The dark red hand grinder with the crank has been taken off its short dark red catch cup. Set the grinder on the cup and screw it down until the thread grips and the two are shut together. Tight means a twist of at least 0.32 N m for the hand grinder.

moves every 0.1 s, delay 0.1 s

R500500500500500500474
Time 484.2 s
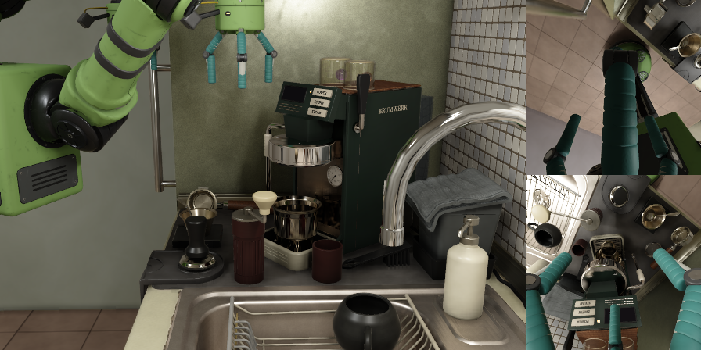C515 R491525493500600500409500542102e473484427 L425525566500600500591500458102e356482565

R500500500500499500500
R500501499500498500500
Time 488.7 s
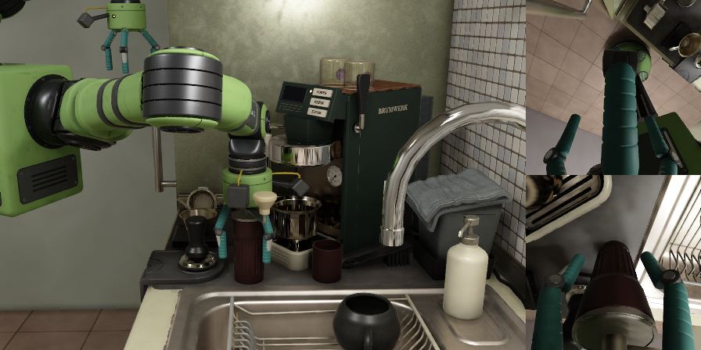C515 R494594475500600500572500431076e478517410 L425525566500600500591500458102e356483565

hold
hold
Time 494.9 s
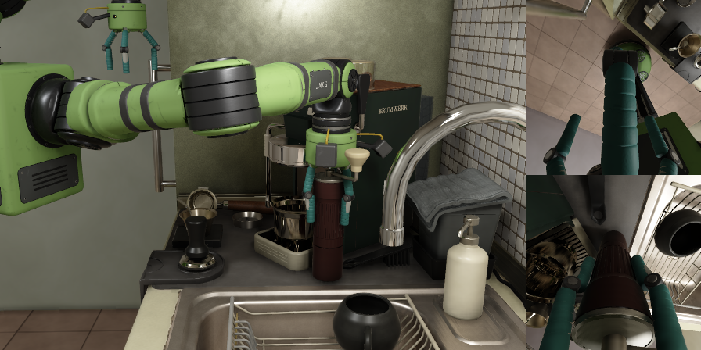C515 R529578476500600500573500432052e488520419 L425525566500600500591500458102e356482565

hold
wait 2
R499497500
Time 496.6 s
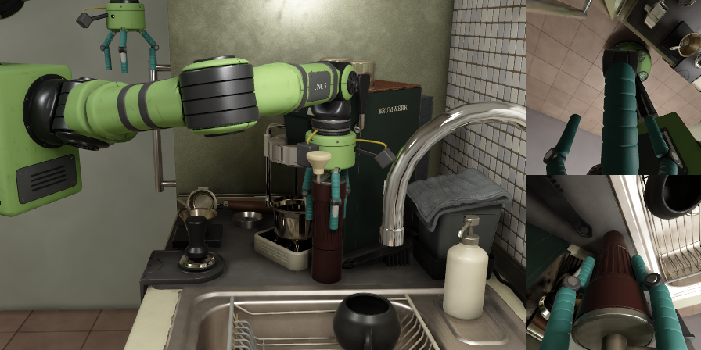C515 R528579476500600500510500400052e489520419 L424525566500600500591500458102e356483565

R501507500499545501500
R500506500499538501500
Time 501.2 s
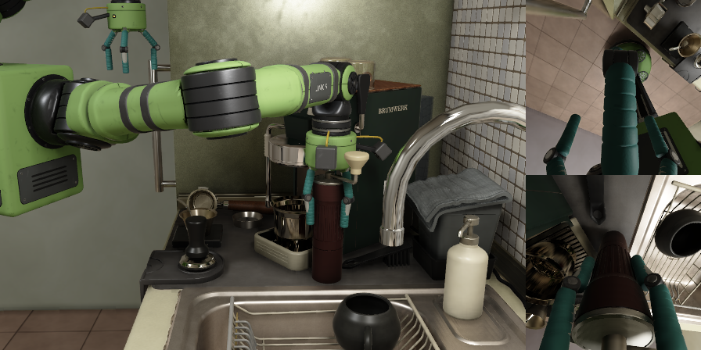C515 R528579476500600500573500431052e489521419 L425525566500600500591500458102e356482565

R502522498497513502500
R502522498497526502500
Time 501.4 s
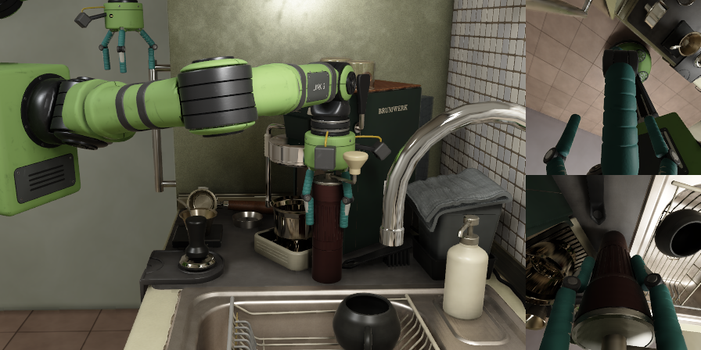C515 R528579476500600500572500431052e489521419 L423524566501600500591500458102e356482565

R502522498497540502500e502504501
R502522498497548502500
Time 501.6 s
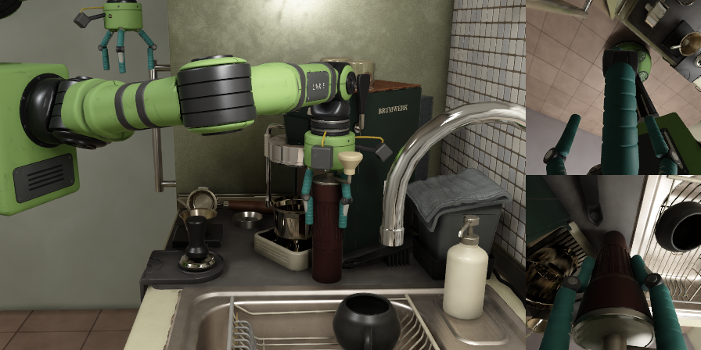C515 R528579476500600499562499422052e489521420 L423525566501600500591499458102e356482565

R502522498497547502500
R502522498497541502500
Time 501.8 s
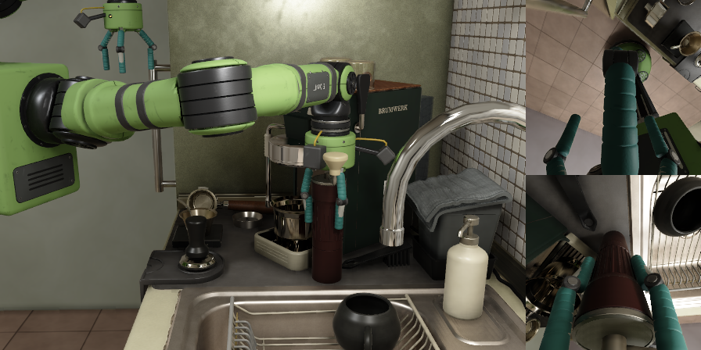C515 R528579476500600500538499407052e489521420 L423525566501600500591500458102e356482565

R502522498498533502500
R503522498497525502500
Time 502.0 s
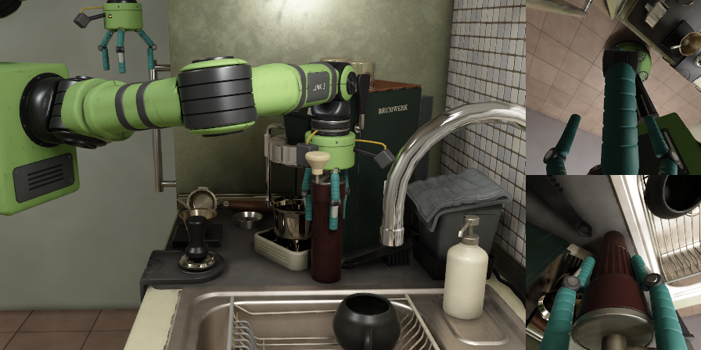C515 R528579476500600500513500401052e489521420 L423525566501600500591499458102e356482565

R503522498498516502500
hold
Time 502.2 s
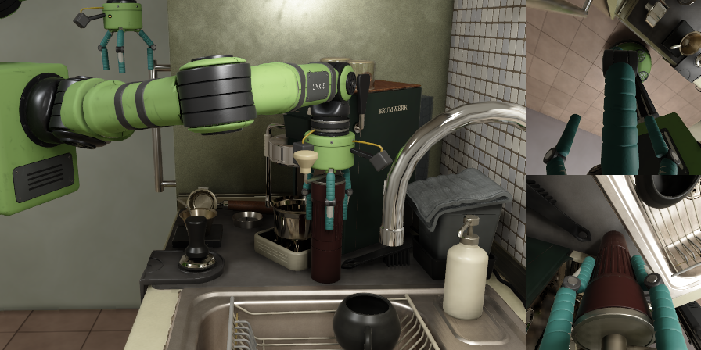C515 R528579476500600500496500400052e489521420 L423525566501600500591499458102e356482565

hold
hold
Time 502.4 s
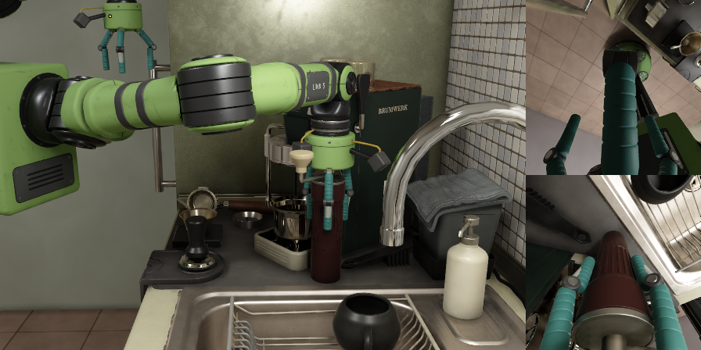C515 R528579476500600500491500400052e489520420 L423524566501600500591499458102e356482565

R502516498498501501500
R501510499499501501500
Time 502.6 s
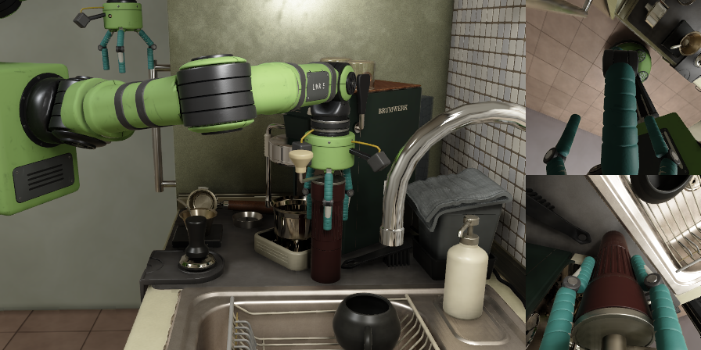C515 R528579476500600500491500400052e489520420 L423524566501600500591499458102e356482565

R501504499499500501500
R500499500500500500500
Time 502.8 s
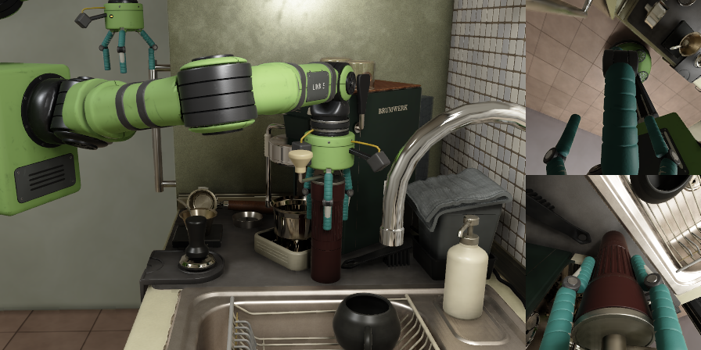C515 R528579476500600500490500400052e489520419 L424525566500600500591500458102e356482565

R499498500
hold
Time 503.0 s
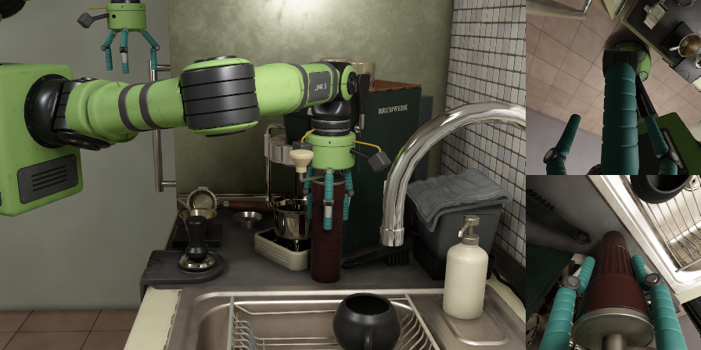C515 R528579476500600500491500400052e488520419 L425525566500600500591500458102e356482565

hold
hold
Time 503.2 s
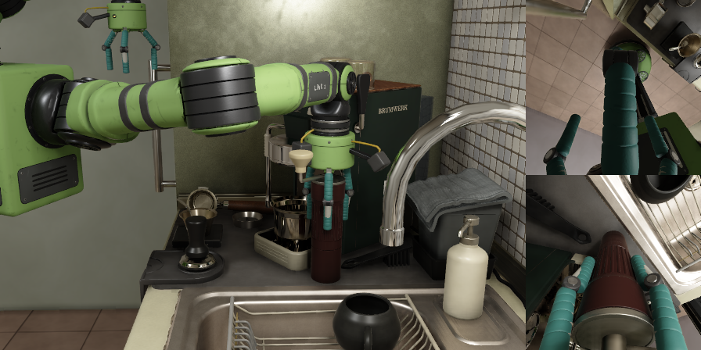C515 R528579476500600500491500400052e488520419 L425525566500600500591500458102e356482565

R499499500500500500519
hold
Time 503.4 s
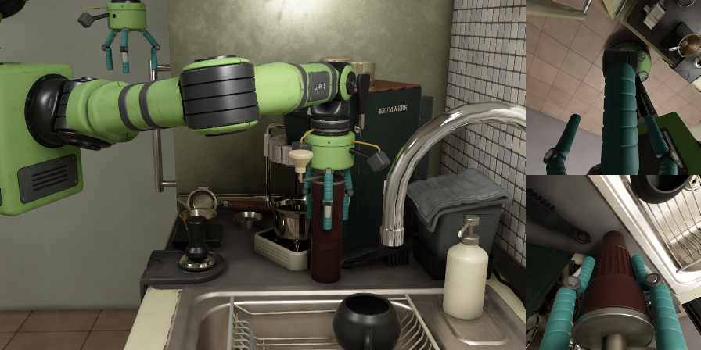C515 R528579476500600500491500400052e488520419 L425524566500600500591500458102e356482565

hold
hold
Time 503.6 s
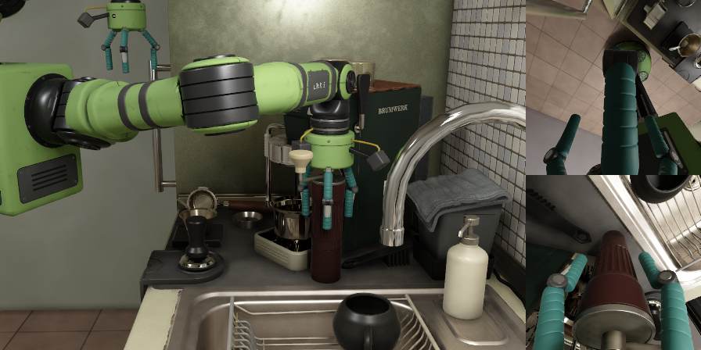C515 R528578476500600500491500400071e488520419 L425524566500600500591500458102e356482565

hold
hold
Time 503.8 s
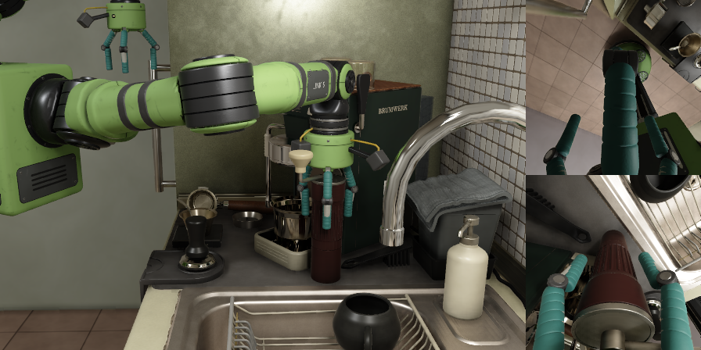C515 R528578476500600500490500400071e488520419 L425525566500600500591500458102e356482565

hold
R500501500
hold
R501502500
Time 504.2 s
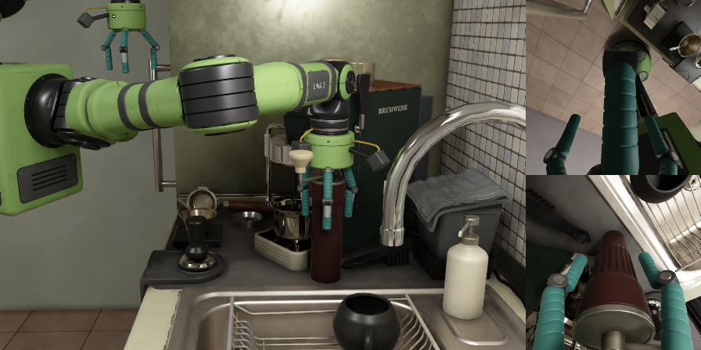C515 R528579476500600500491500400071e488520419 L425525566500600500591500458102e356482565

hold
hold
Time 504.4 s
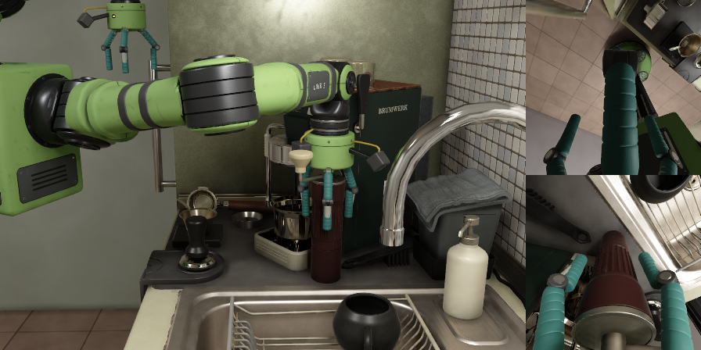C515 R528579476500600500491500400071e488520419 L425525566500600500591500458102e356482565

hold
R500493500
R500485500
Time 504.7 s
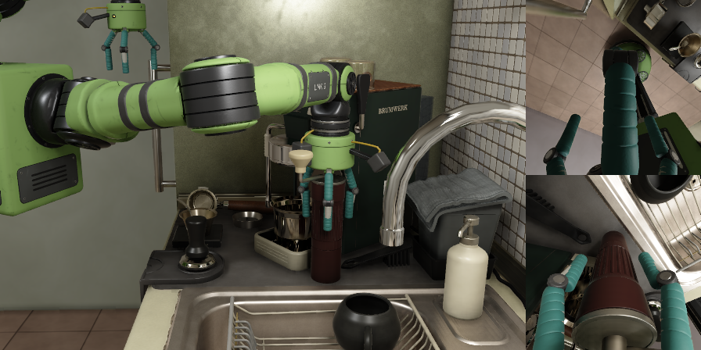C515 R528579476500600500491500400071e488520419 L425525566500600500591500458102e356482565

R500471500
R500460500
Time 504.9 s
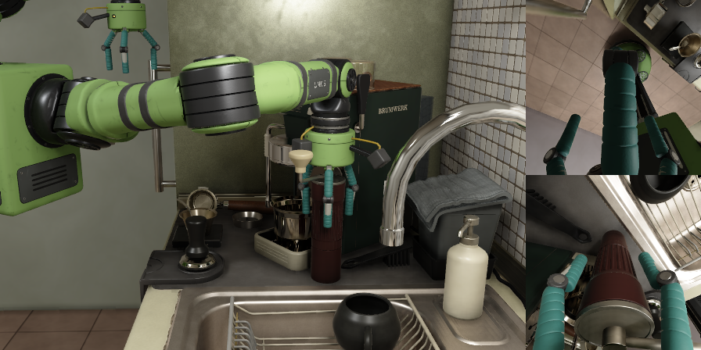C515 R528577476500600500491500400071e488520419 L425525566500600500591500458102e356482565

R500449500
R499444499e504493507
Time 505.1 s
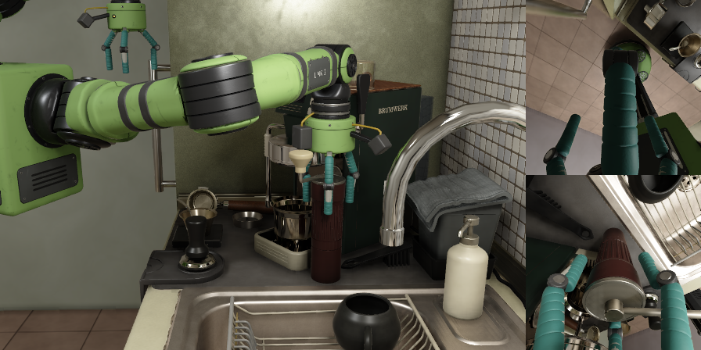C515 R528570476500600500490500400071e488519419 L425525566500600500591500458102e356482565

R496443494e498482504
R493445488e489469500
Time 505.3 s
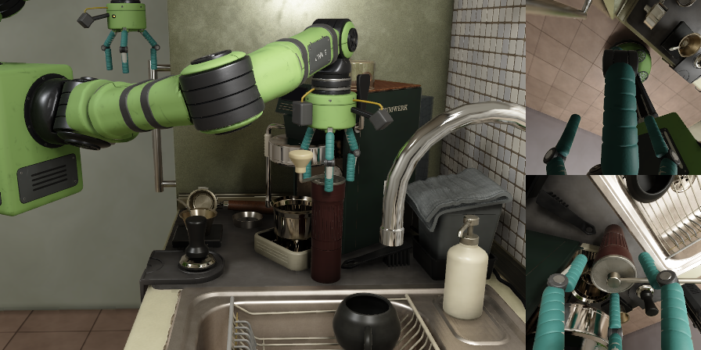C515 R528560476500600500490500400071e489519420 L425525566500600500591500458102e356482565

R489452480e478462493
R486460475e471462489
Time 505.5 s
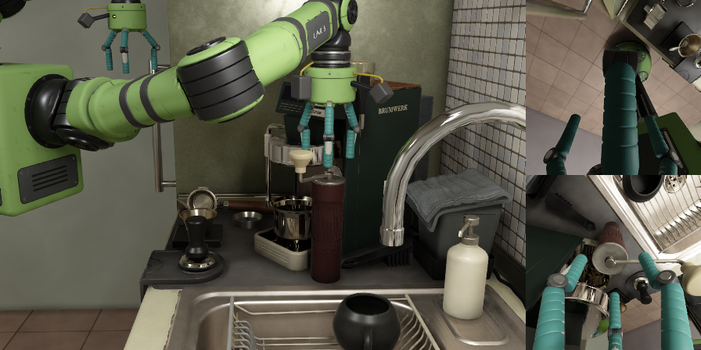C515 R527549474500600500490500400071e488514420 L425525566500600500591500458102e356482565

R488471477e472468490
R491481483e477475493
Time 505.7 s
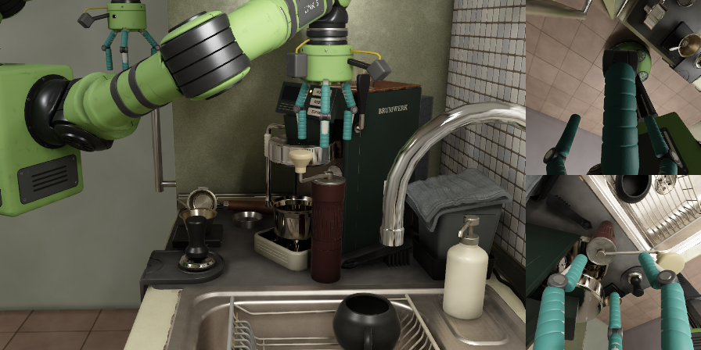C515 R525541470500600500491500400071e483506418 L425525566500600500591500458102e356483565

R496491491e487485497
Re494493499
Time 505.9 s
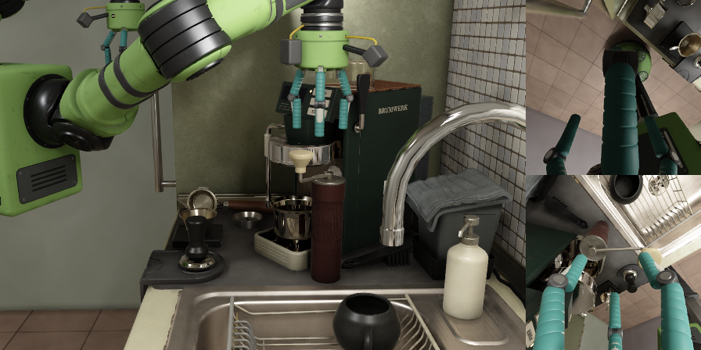C515 R523537466500600500491500400071e478501417 L424524566500600500591500458102e356482565

hold
hold
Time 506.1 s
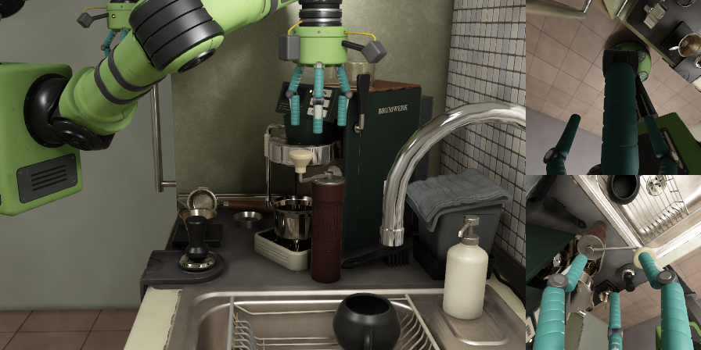C515 R522536465500600500491500400071e477500416 L425525566500600500591500458102e356482565

hold
hold
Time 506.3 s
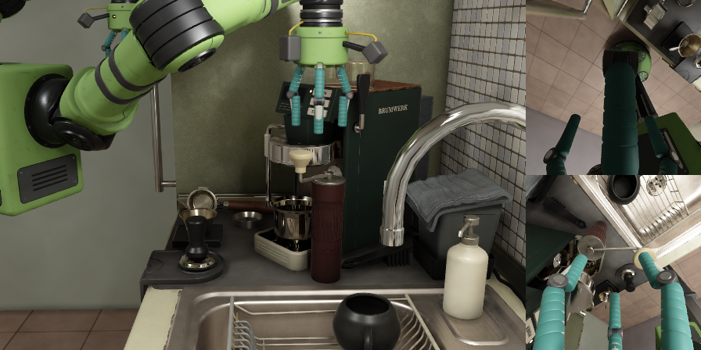C515 R523536465500600500491500400071e476500416 L425525566500600500591500458102e356482565

hold
hold
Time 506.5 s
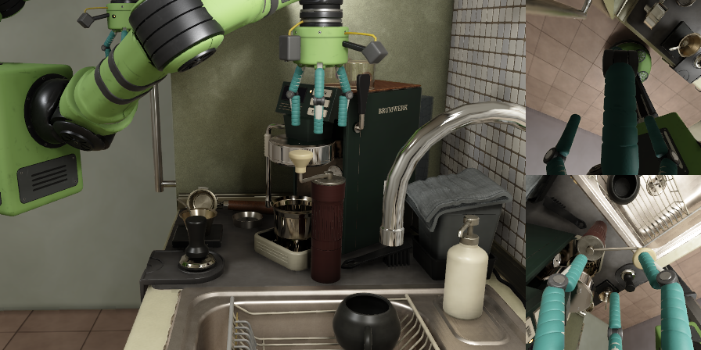C515 R522536465500600500490500400071e476500417 L425525566500600500591500458102e356482565

hold
hold
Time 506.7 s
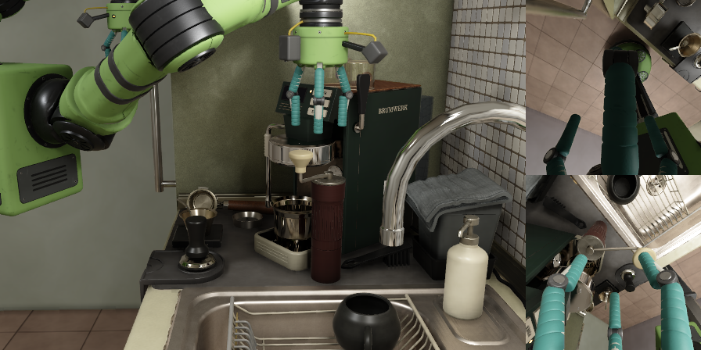C515 R522536465500600500490500400071e477500417 L425525566500600500591500458102e356482565

hold
hold
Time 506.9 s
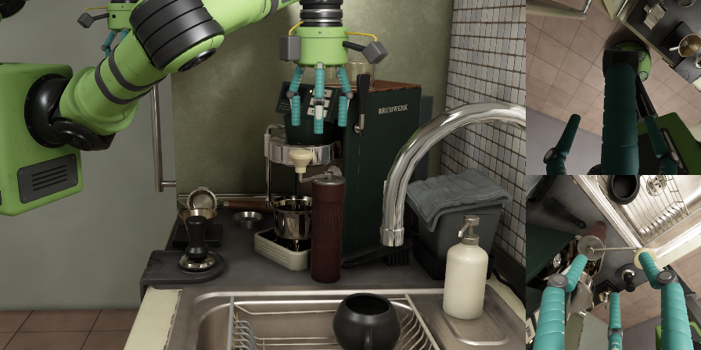C515 R522536465500600500490500400071e477500417 L425525566500600500591500458102e356482565

done
